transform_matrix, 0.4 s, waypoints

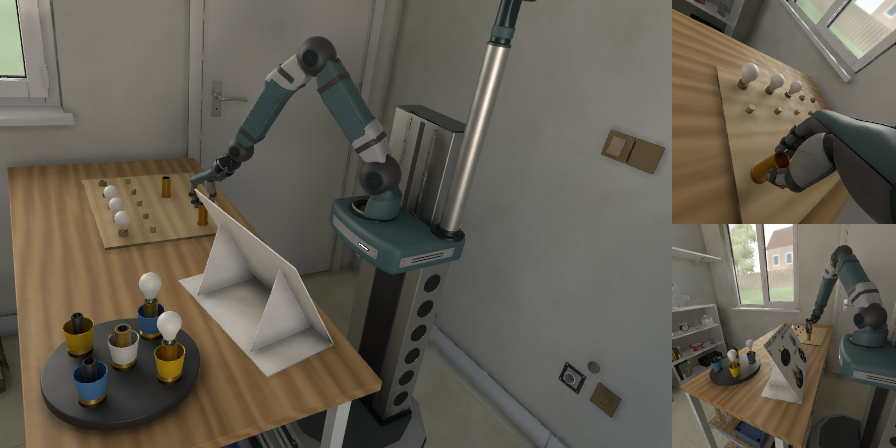R 396 -410 97, 0 0 -100, 61 -79 0, 22, tips 15 27 125, 21 64 126, 4 64 125. Base. Camera 878 967 796, -53 -73 -44, -84 52 14
matrix: 0.793 0.610 0.001 0.396 0.610 -0.793 0.004 -0.410 0.003 -0.003 -1.000 0.097; gripper: 0.022; thumb: 0.015 0.027 0.125; index: 0.021 0.064 0.126; middle: 0.004 0.064 0.125
base: 0.000 0.000 0.000

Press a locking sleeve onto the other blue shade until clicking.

matrix: 0.680 0.733 0.000 0.461 0.733 -0.680 0.001 -0.347 0.001 -0.001 -1.000 0.145; gripper: 0.007; thumb: 0.016 0.035 0.122; index: 0.020 0.058 0.124; middle: 0.004 0.061 0.124
